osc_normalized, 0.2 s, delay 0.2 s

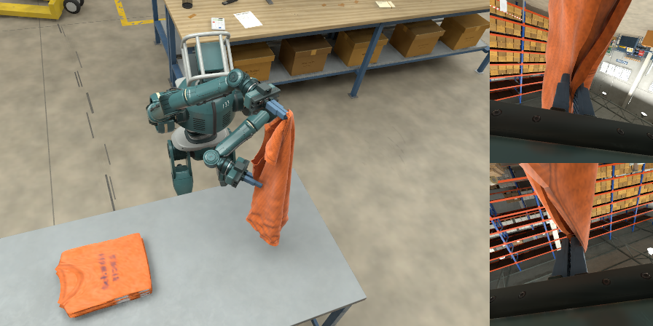R 598 59 1628, 94 34 3, -34 94 -8, 2. L 565 45 1248, 70 70 -13, -71 71 1, 8. Base. Camera 1332 -424 2407, -58 30 -76, 36 93 9

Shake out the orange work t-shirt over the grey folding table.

[-0.007, -0.049, 0.005, -0.101, 0.006, -0.028, 0.99, -0.078, 0.021, 0.043, 0.088, 0.108, -0.125, 0.87, 0.000, 0.000, 0.000]
